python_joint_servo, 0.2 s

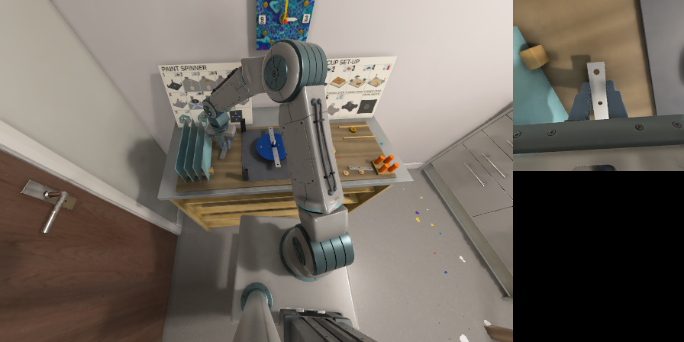R joints -17 42 27 97 -24 47 62, 488 323 41, 0 0 -100, -11 -99 0, 19. Torso joints 515. Base. Camera -9 154 661, 51 3 -86, 5 -100 0
arm.servo_j([-0.305, 0.725, 0.476, 1.702, -0.422, 0.819, 1.083])
arm.gripper.move(0.019)
torso.move(0.515)
base.move(0.000, 0.000, 0.000)

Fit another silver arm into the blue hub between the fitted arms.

arm.servo_j([-0.256, 0.701, 0.517, 1.729, -0.441, 0.830, 0.948])
arm.gripper.move(0.011)
